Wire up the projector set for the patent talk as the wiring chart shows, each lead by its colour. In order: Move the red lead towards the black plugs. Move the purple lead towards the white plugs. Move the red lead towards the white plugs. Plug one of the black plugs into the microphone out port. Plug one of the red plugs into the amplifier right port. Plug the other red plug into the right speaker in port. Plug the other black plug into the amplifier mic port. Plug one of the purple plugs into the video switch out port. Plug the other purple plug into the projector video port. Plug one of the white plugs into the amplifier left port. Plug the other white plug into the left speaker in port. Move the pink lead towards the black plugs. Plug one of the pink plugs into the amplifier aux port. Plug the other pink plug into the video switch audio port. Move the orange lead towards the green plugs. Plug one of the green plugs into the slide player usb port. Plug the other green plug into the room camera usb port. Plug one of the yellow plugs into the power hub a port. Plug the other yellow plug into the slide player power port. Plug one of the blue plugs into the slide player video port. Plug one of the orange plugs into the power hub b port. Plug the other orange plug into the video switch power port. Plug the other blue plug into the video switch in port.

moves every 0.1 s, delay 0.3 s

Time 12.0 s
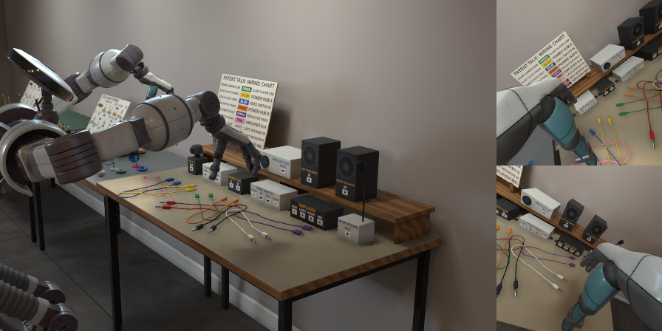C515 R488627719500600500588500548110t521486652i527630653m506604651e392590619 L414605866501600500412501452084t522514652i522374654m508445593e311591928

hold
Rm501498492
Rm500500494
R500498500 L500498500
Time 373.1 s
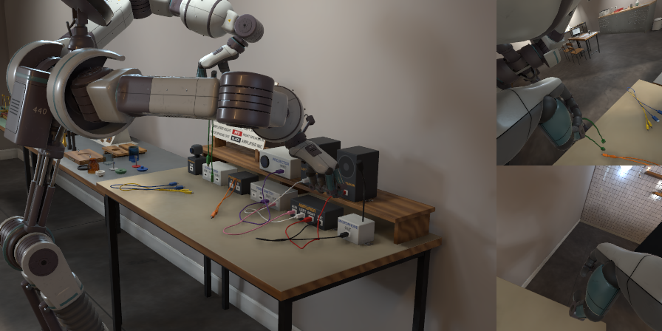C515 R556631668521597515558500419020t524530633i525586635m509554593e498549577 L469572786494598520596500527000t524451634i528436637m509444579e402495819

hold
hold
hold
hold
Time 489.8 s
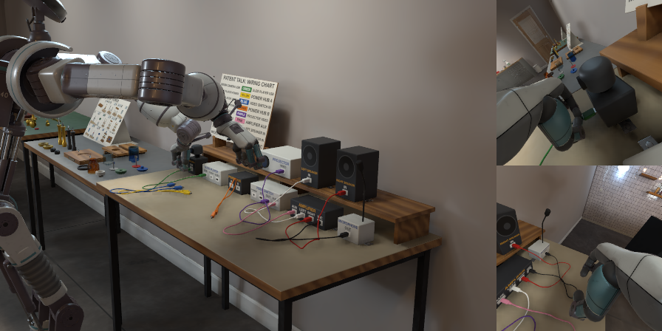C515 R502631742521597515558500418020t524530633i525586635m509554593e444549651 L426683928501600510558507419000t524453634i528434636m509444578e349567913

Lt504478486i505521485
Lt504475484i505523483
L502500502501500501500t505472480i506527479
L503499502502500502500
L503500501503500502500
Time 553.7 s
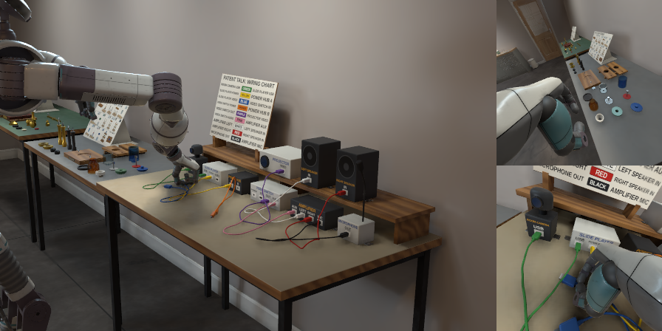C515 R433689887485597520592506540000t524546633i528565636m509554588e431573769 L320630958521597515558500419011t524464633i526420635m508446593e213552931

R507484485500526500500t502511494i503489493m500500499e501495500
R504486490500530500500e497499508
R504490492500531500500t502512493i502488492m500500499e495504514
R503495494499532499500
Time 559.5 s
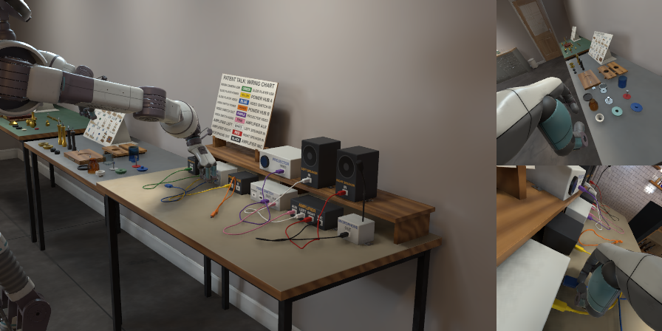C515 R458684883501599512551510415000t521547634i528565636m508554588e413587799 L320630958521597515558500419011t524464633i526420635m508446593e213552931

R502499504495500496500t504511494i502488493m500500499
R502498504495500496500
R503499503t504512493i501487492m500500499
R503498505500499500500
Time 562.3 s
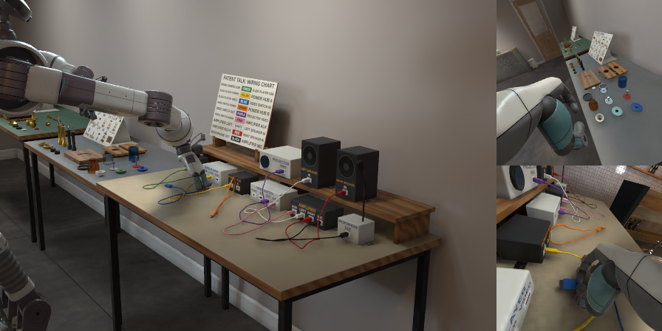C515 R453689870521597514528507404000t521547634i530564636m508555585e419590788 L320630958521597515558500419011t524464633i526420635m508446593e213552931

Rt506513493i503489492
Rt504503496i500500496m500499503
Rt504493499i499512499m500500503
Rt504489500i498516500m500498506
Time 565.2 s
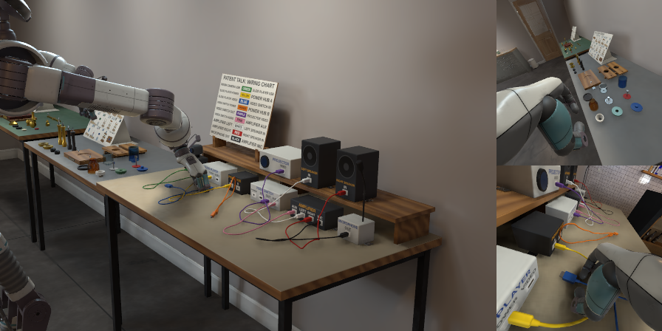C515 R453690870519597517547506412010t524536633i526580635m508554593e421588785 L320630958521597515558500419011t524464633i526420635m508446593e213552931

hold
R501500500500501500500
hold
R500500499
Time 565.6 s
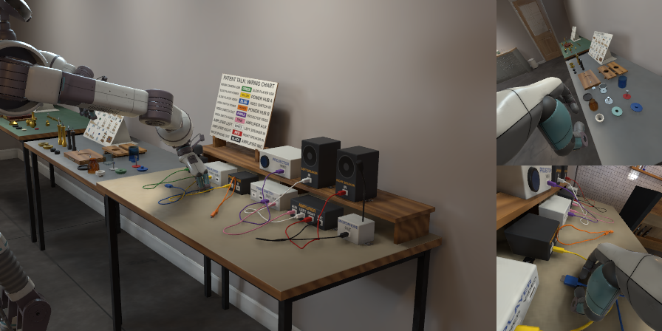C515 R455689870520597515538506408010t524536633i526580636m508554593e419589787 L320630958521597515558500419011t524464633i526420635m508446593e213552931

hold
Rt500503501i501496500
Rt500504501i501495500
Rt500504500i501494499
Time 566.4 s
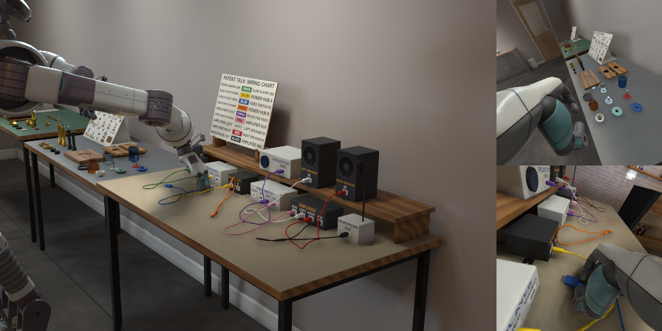C515 R455689870520597515537506408003t524540633i527574635m508554593e420589787 L320630958521597515558500419011t524464633i526420635m508446593e213552931

Rt500504500i501495500
Rt501504497i501496497m500500499
Rt502517491i503485491m500500497
Rt504526485i505477484m500499496
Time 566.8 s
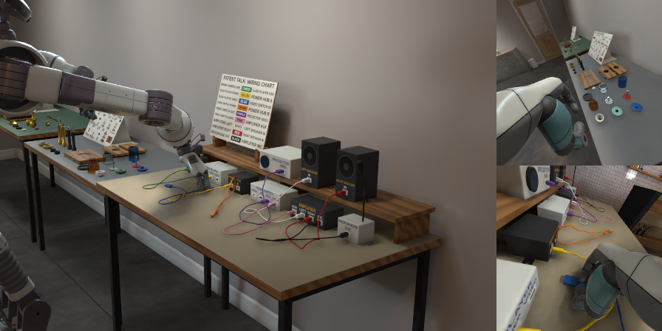C515 R455689870520597515537506408000t524542634i528569636m508554593e420588787 L320630958521597515558500419011t524464633i526420635m508446593e213552931

Rt504525485i505477485m500500496
Rt504526484i505477484m500500496
Rt504526483i505476483m500500496
Rt504527483m500500496
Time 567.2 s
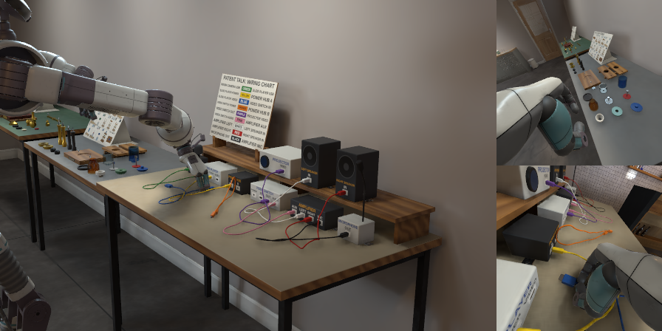C515 R455689870520597515537506408000t525546633i528566634m509554589e420588787 L320630958521597515558500419011t524464633i526420635m508446593e213552931

Rm500500496
hold
Ri505476481m500500496
hold
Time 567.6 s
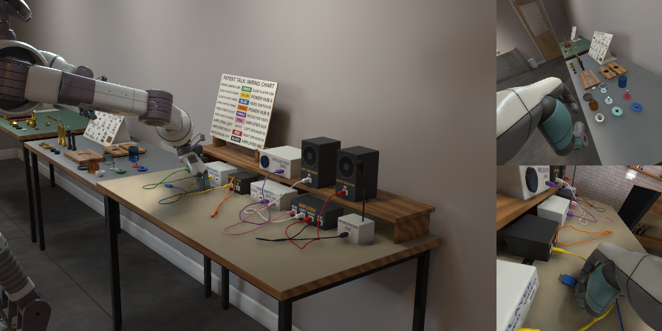C515 R455689870520597515537506408000t525547634i528566635m509554584e420588787 L320630958521597515558500419011t524464633i526420635m508446593e213552931

hold
Rm500501498
hold
R500500500
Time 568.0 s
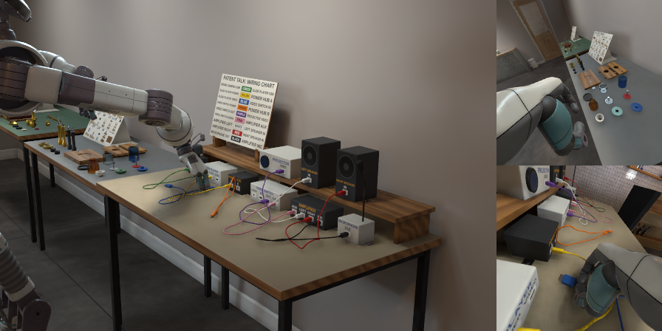C515 R455689870520597515537506408000t525547634i528566635m509555580e420588787 L320630958521597515558500419011t524464633i526420635m508446593e213552931

R500496500
R496491502500499500500
R489486505500496500500
R481487508499493500500
R478492510499492500500
R480498510499493500500
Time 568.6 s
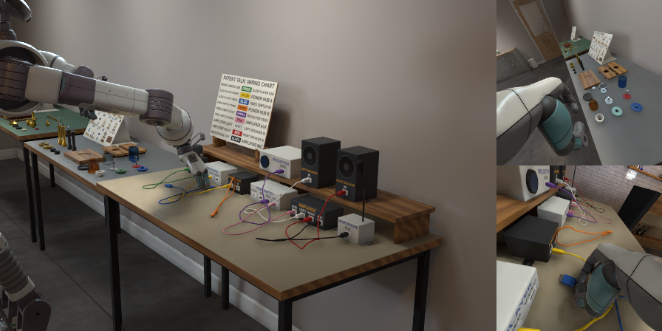C515 R454687871520597515538506408000t524547634i528566635m509555579e421586786 L320630958521597515558500419011t524464633i526420635m508446593e213552931

R486501508499495500500
R493501505500497500500
R497500502
hold
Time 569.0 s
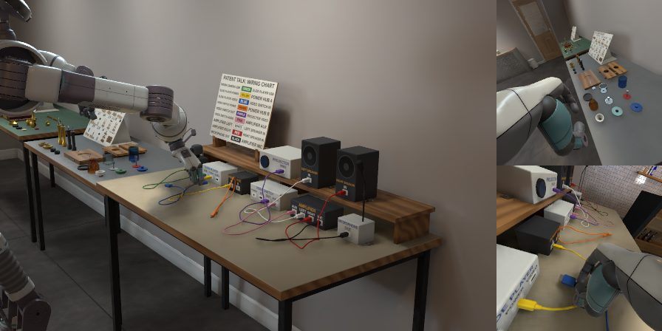C515 R446684874519597516547505412000t524547634i528566635m509555579e420585788 L319630958521597515558500419011t524464633i526420635m508446593e213552931

hold
hold
hold
R502500501500499500500
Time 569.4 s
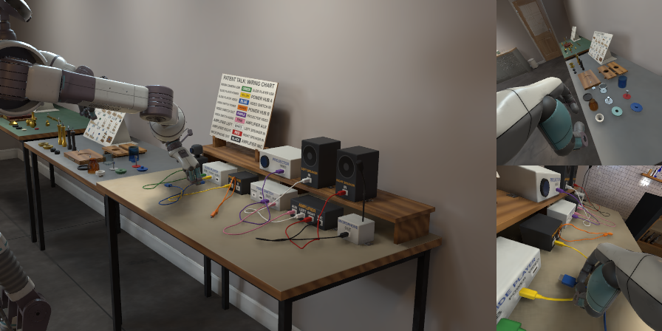C515 R445684875519597516549505413000t524547634i528566635m509555579e420585788 L320630958521597515558500419011t524464633i526420635m508446593e213552931

R505500502499498500500
R510500505499496500500
R514500508499495501500
R519499511500495501500
R521499513500495501500
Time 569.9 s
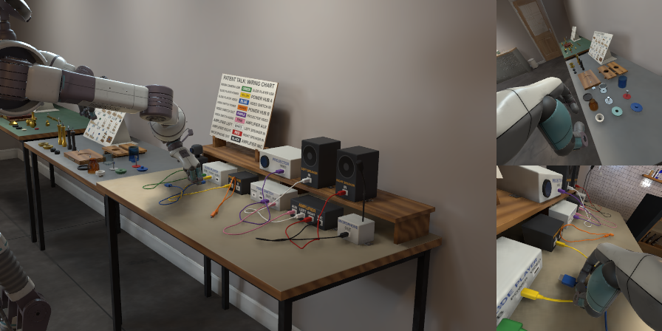C515 R447684876518597516551505414000t524547634i528566635m509555579e420585789 L320630958521597515558500419011t524464633i526420635m508446593e213552931

R520499513
R516500511
R511500508
R507500505
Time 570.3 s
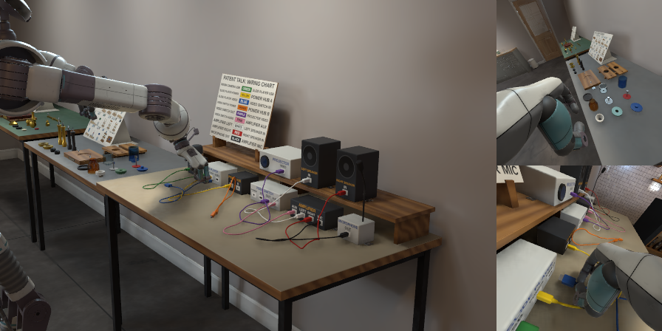C515 R454684881515597516557505418000t524547634i528566635m509555579e418584792 L320630958521597515558500419011t524464633i526420635m508446593e213552931

hold
hold
R502500501
hold
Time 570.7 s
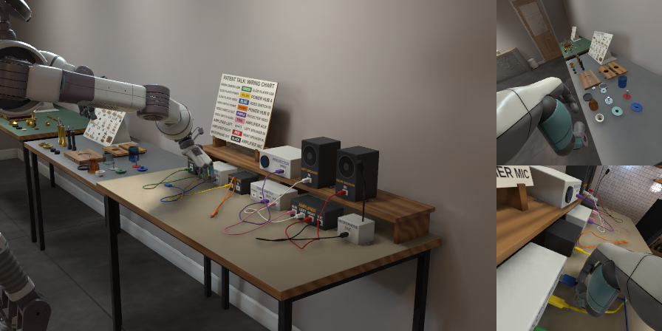C515 R457684883515597517557505418000t523547633i528566636m509555579e416585794 L319630958521597515558500419011t524464633i526420635m508446593e213552931

hold
hold
R502500501501500501500
R503500501502500502500
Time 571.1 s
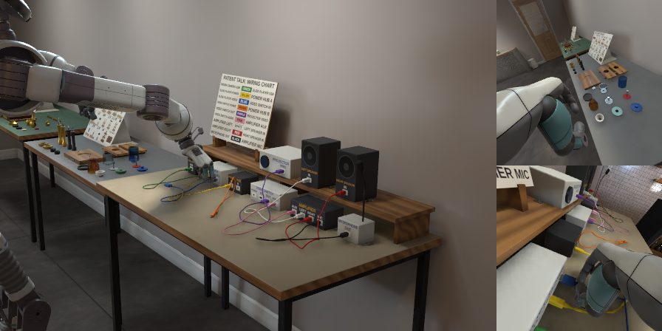C515 R457684883516597517557505418000t523547633i528566636m509555579e416585794 L320630958521597515558500419011t524464633i526420635m508446593e213552931

R503500501503500502500
R503500501503500502500
hold
R503500502499500500500
R502500503497500498500
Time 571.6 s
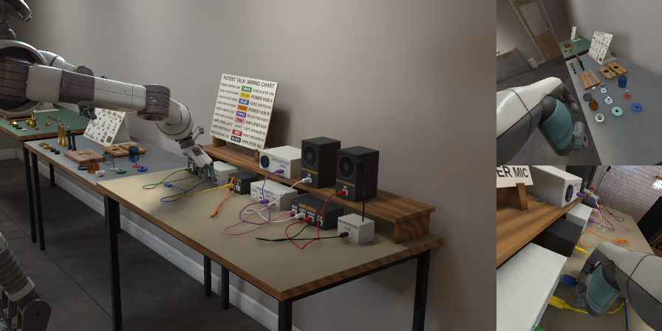C515 R457684883514597519557508418000t523547633i528566636m509555579e418585792 L319630958521597515558500419011t524464633i526420635m508446593e213552931

R502500503495500496500
R502499503495500496500
R502499503495500496500
hold
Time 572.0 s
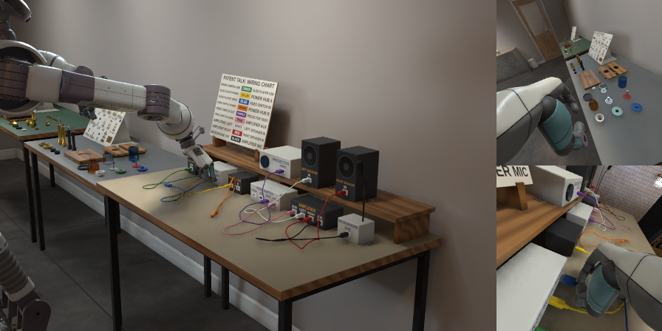C515 R457684883514597518557507418000t523547633i528566636m509555579e416585794 L319630958521597515558500419011t524464633i526420635m508446593e213552931

R503500502500500500500
R503500501502500502500
R503500501503500502500
R503501501503500502500
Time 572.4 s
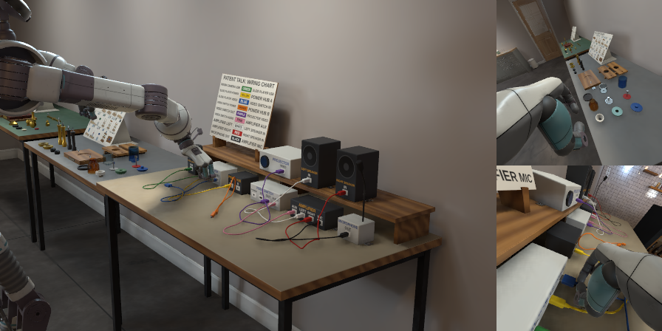C515 R458684883518597513557500418000t523548633i528566636m509555579e415585797 L319630958521597515558500419011t524464633i526420635m508446593e213552931

hold
hold
hold
R503500502501500501500
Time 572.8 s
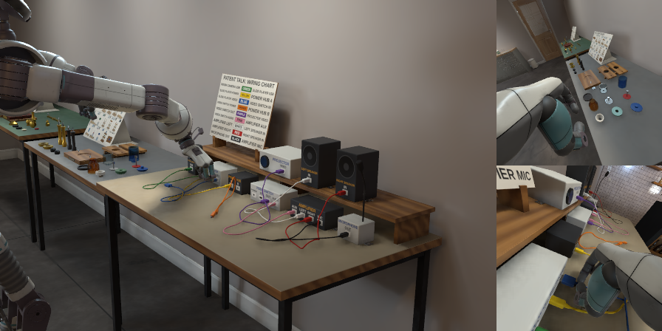C515 R458684883516597516557505418000t523548633i528566636m509555579e416585795 L319630958521597515558500419011t524464633i526420635m508446593e213552931

R505500503504500502500
R506500503505500503500
R507500504t506525483i506475480
R506500505500500500500t506527482i506473479
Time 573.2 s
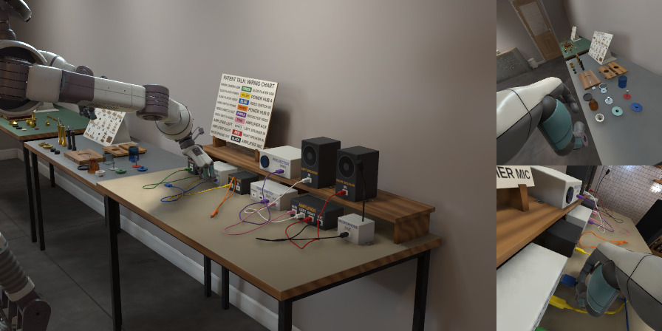C515 R458684883515597517557506418000t523548633i528566636m509555579e417585794 L319630958521597515558500419011t524464633i526420635m508446593e213552931

R506500507496500496500
R507499507493500495500
R505500506493500495500
R507499506496500497500
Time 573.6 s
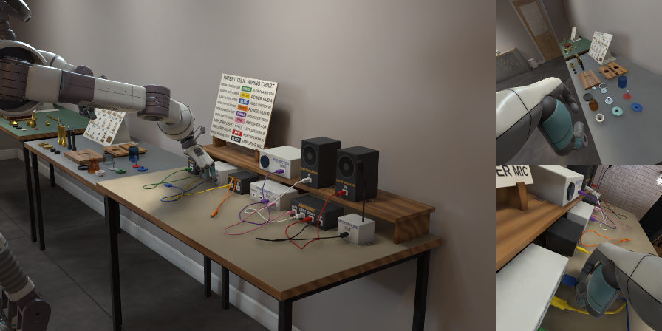C515 R458684884513597520557509418000t522548633i527566637m509555579e416585795 L319630957521597515558500419011t524464633i526420635m508446593e213552931

R509500505499500499500
R510501506502500501500
R511501506505500503500
R511501506
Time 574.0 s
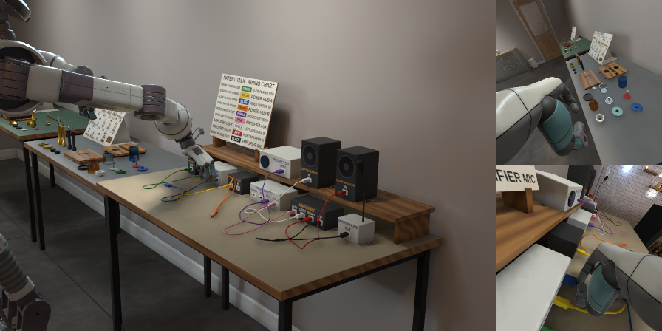C515 R459684885518598512557500418000t521549633i527567637m509555579e413586800 L319630957521597515558500419011t524464633i526420635m508446593e213552931

hold
R509501506
R507501505
R507501504
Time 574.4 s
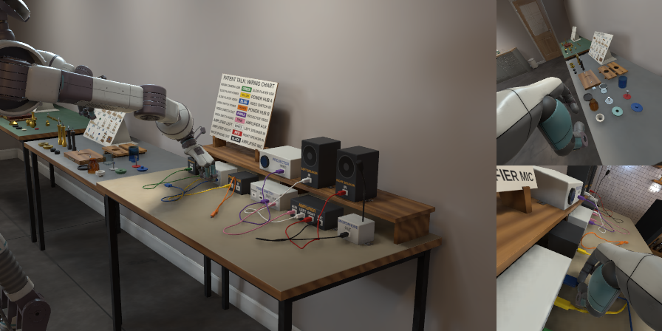C515 R459684885515597516556505417000t520549633i527567637m509555579e414586798 L319630957521597515558500419011t524464633i526420635m508446593e213552931

hold
R507501504
hold
hold
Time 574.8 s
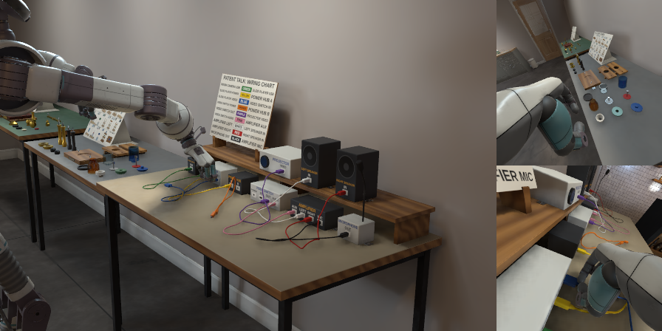C515 R459684885516597517556505417000t520549633i527567637m509555579e414586797 L319630957521597515558500419011t524464633i526420635m508446593e213552931

R502502501500500500500
hold
hold
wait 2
R500501500500500500500
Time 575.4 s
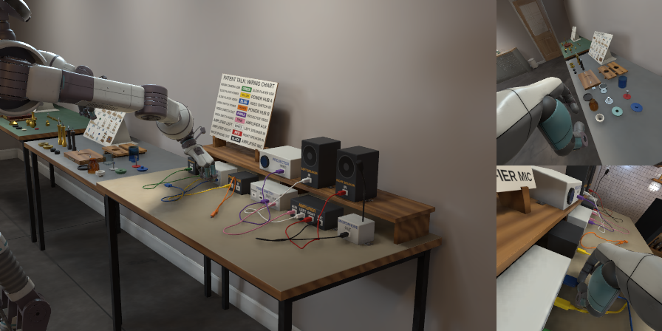C515 R459684885516597516555505417000t520549633i527567637m509555579e415586797 L320630958521597515558500419011t524464633i526420635m508446593e214552931

hold
hold
hold
hold
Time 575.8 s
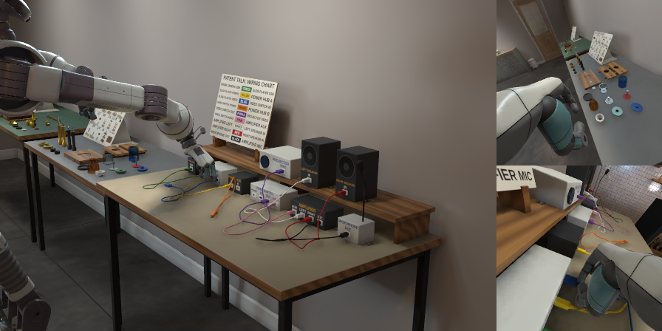C515 R459684885516597516555505417000t521549633i527567637m509555579e415586797 L319630958521597515558500419011t524464633i526420635m508446593e213552931

R500500500
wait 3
R501500501t507525484i506473479
R504500503500499500500t506514491i504485487m500500504
R507499504500498500500t504497498i500504496m500498509
R507499504t503486502i498515498m500499509
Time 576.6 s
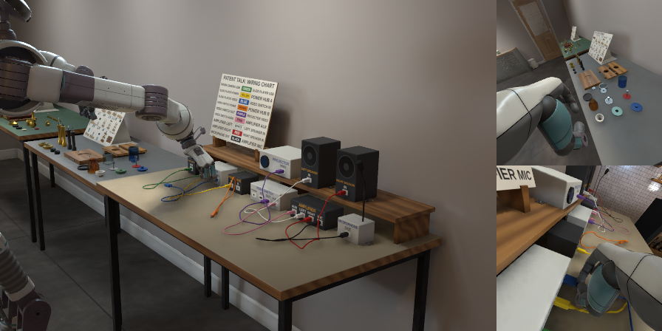C515 R459684885516597516555505417000t521549633i528567637m509555579e415586797 L320630958521597515558500419011t524464633i526420635m508446593e213552931

Rt503483503i498517500
Rt501487502i498516501m500500503
Rt500495499i498511501m500500505
Rt500500499i500501500
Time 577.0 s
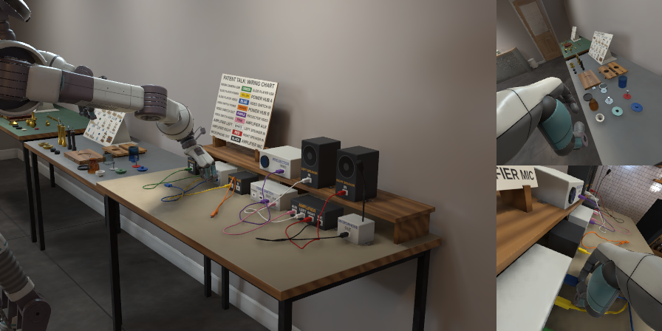C515 R459684885515597517556505418001t524542633i527574634m509554588e414586798 L319630958521597515558500419011t524464633i526420635m508446593e213552931

Ri500497500m500501503
Rt500501500
hold
Ri500499500
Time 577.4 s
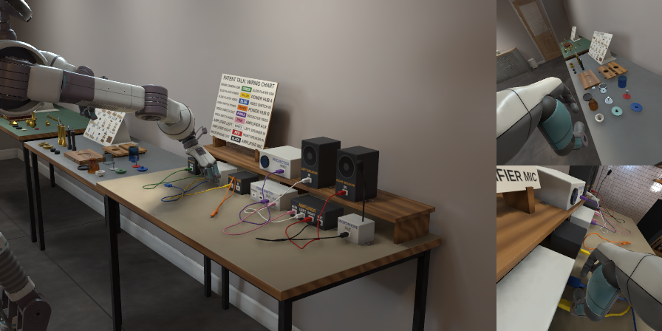C515 R461684886515597517556505418016t524533633i525586635m509554593e414586798 L320630958521597515558500419011t524464633i526420635m508446593e214552931

hold
hold
R500498500
R498494499
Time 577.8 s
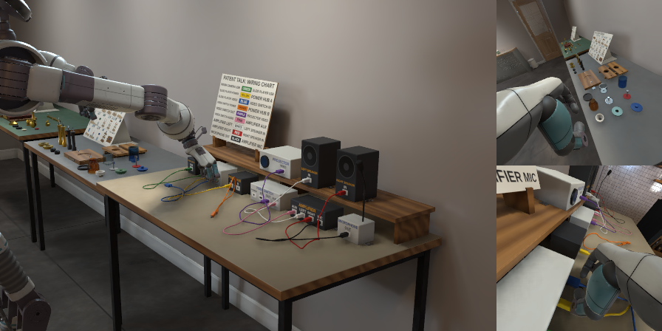C515 R461684886516597517556505418014t524534633i526583635m509554593e414586798 L320630958521597515558500419011t524464633i526420635m508446593e213552931

R494487496
R487478490
R481471483500501500500
R477468474500507500500
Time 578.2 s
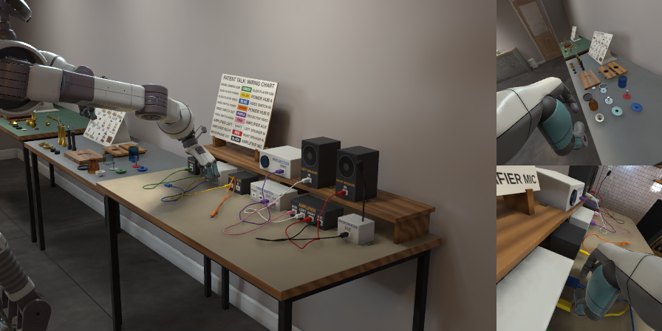C515 R460682885516597517556505418014t524534633i526583635m509554593e415584796 L320630958521597515558500419011t524464633i526420635m508446593e213552931

R479472467499514500500
R489479465499523501500
R499487466499529501500
R507492467499532501500e504496494
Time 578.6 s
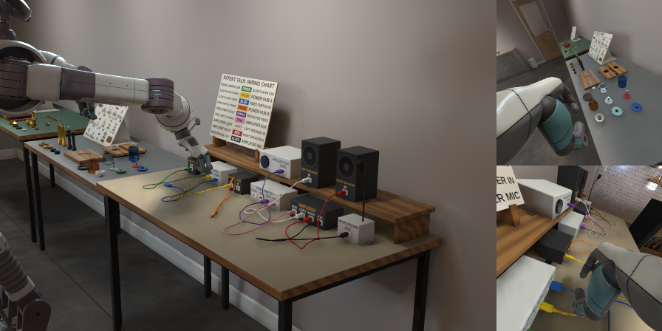C515 R452670876518597516549505413014t524534633i526583635m509554593e423577787 L320630958521597515558500419011t524464633i526420635m508446593e213552931

R509495467498532501500e503485499
R511494468498533500500e503481500
R511494468499533500500e503484498
R512496467499533501500e504490494
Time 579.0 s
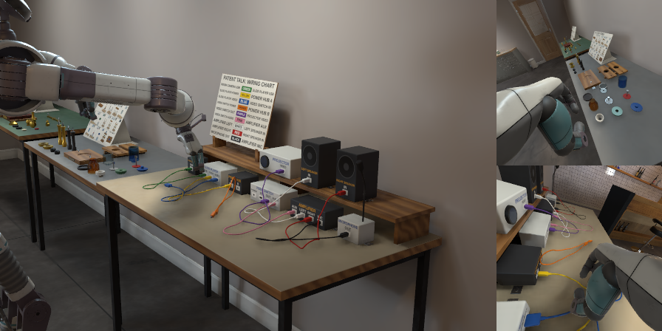C515 R453666862523597507511505401014t524534633i526583635m509554593e425574783 L320630958521597515558500419011t524464633i526420635m508446593e213552931

R513496467499533501500e505490492
R512500467499533501500e506498488
R512500468499533501500
R513498468499533501500
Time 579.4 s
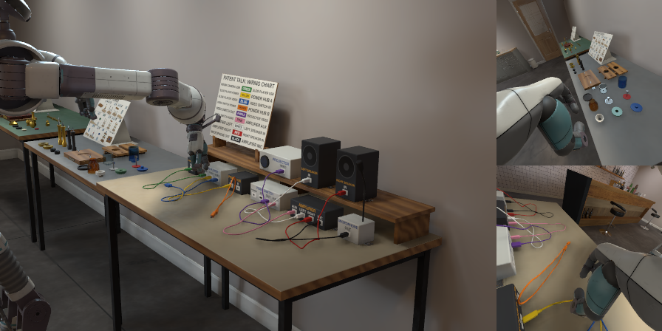C515 R457664849523597496466504406014t524534633i526583635m509554593e427569780 L320630958521597515558500419011t524464633i526420635m508446593e213552931

R512500467499533501500
R512502467499532501500
R512503467499532501500
R513504467500532500500
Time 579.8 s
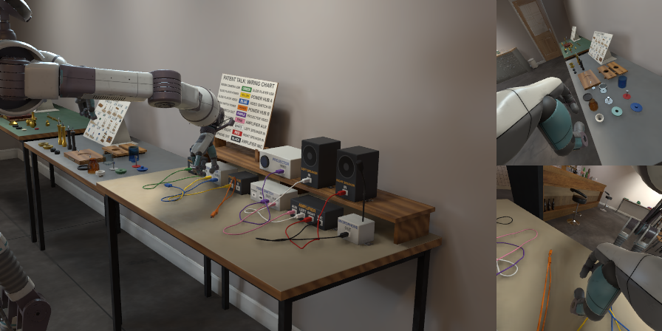C515 R462664835518597485428503431014t524534633i526583635m509554593e430571772 L320630958521597515558500419011t524464633i526420635m508446593e213552931

R513506467500532500500
R513508467500532501500
R513509467500532501500
R513511467500532501500
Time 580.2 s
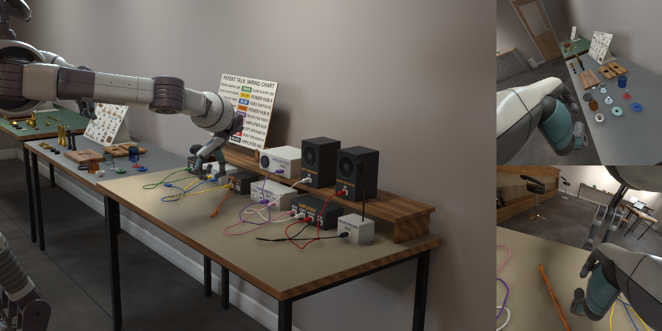C515 R466665822510597478405502468014t524534633i526583635m509554593e433574759 L320630958521597515558500419011t524464633i526420635m508446593e213552931

R513513467500531501500
R513515467500531501500
R511518468501529500500
R508521472501523500500
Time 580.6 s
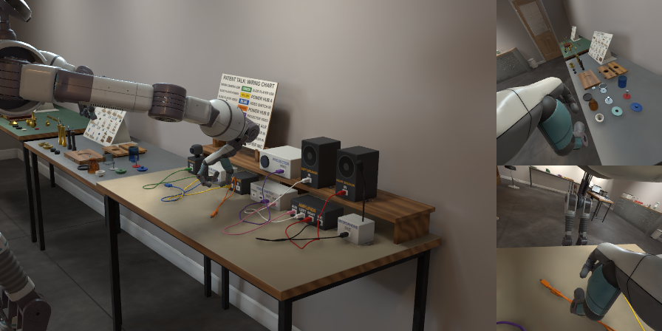C515 R471669809498597476401501512014t524534633i526583635m509554593e435579744 L320630958521597515558500419011t524464633i526420635m508446593e213552931

R504524478501515500500
R501521488500508500500
R499515495
R499507499
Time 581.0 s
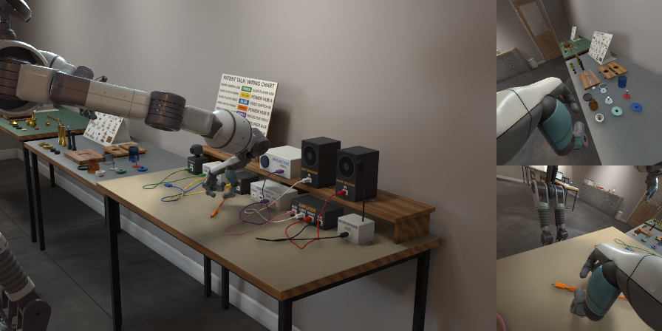C515 R474678798490597478410500544014t524534633i526583635m509554593e434583731 L320630957521597515558500419011t524464633i526420635m508446593e213552931

R499503499
hold
hold
R498502498501499500500
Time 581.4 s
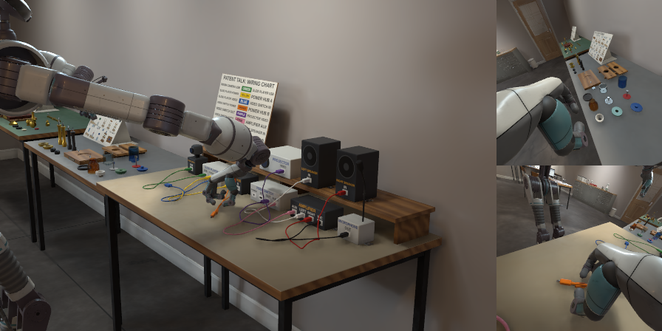C515 R474682796489597478411501546014t524534633i526583635m509554593e434585730 L320630958521597515558500419011t524464633i526420635m508446593e213552931

R496503496501498500500
R492507491500496500500
R490509489500495500500
R490515489500495501500
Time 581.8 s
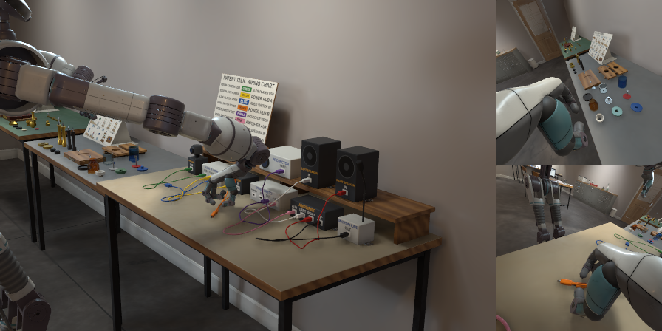C515 R473682796489597479411500545014t524534633i526583635m509554593e434585729 L320630958521597515558500419011t524464633i526420635m508446593e213552931

R493517492500496501500
R496516495
R499511498
R500505500
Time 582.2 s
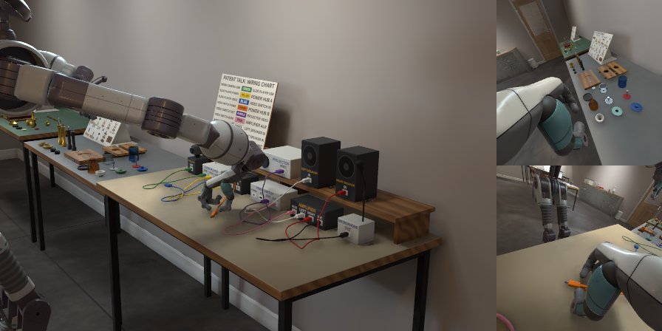C515 R469687792490597478408500539014t524534633i526583635m509554593e433587726 L320630958521597515558500419011t524464633i526420635m508446593e213552931

hold
hold
hold
hold
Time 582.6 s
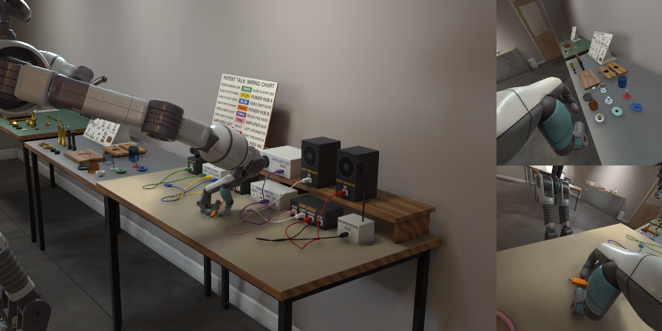C515 R469690791490597478408500539014t524535633i526583635m509554593e433588727 L320630958521597515558500419011t524464633i526420635m508446593e213552931

R500499500t499502500i500497500
R500498500t500504500i501495500
R500497500
Rt500503500i500495500
Ri500495500
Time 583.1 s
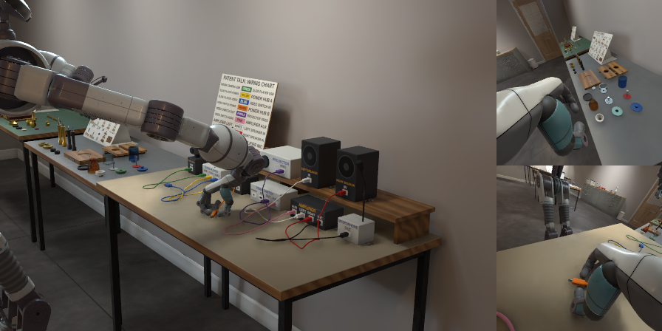C515 R469690791490597478408500539012t524535633i526581635m509554593e433588727 L320630958521597515558500419011t524464633i526420635m508446593e213552931

Rt500501500
R500501500t500502500i501495500
Rt500503500i501495500
Rt500504500
